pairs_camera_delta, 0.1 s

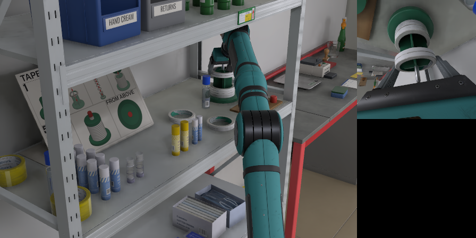R 171 -190 1923, -13 48 87, -98 9 -19, 92. Base. Camera 715, 0 -92 -40

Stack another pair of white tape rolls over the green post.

position x=-1 y=+4 z=+1 rotation rx=+0.1 ry=+0.0 rz=+0.0 grip=-8 | base forward=+0 left=+0 turn_left=+0.0
